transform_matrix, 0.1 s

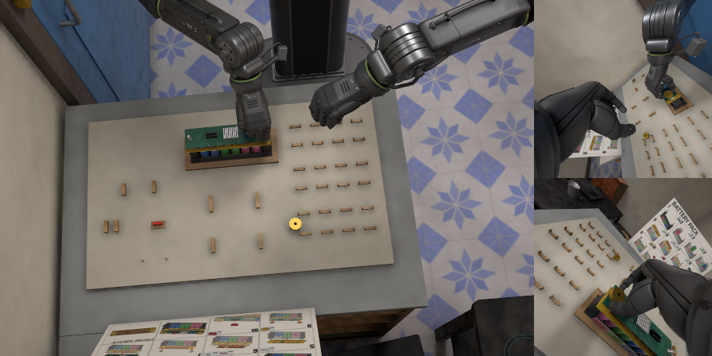R 426 -145 117, 0 0 -100, 99 13 0, 14, tips 15 21 105, 12 57 106, 6 38 58, -8 35 52, -18 33 47. L 483 -21 283, 12 -13 -98, -16 98 -15, 13, tips 12 -21 105, 13 -57 105, 6 -37 62, -8 -34 55, -18 -32 50. Base. Camera 961 -103 1364, -32 -3 -95, 7 100 -6
right matrix: -0.131 0.991 0.001 0.426 0.991 0.131 -0.004 -0.145 -0.004 0.001 -1.000 0.117; gripper: 0.014; thumb: 0.015 0.021 0.105; index: 0.012 0.057 0.106; middle: 0.006 0.038 0.058; ring: -0.008 0.035 0.052; little: -0.018 0.033 0.047
left matrix: -0.979 -0.162 0.124 0.483 -0.178 0.975 -0.131 -0.021 -0.100 -0.150 -0.984 0.283; gripper: 0.013; thumb: 0.012 -0.021 0.105; index: 0.013 -0.057 0.105; middle: 0.006 -0.037 0.062; ring: -0.008 -0.034 0.055; little: -0.018 -0.032 0.050
base: 0.000 0.000 0.000

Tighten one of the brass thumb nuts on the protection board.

right matrix: -0.131 0.991 0.002 0.427 0.991 0.131 -0.004 -0.144 -0.004 0.001 -1.000 0.117; gripper: 0.018; thumb: 0.007 0.019 0.104; index: 0.019 0.059 0.105; middle: 0.006 0.038 0.057; little: -0.017 0.033 0.047
left thumb: 0.013 -0.021 0.105; index: 0.013 -0.058 0.105; little: -0.017 -0.032 0.050
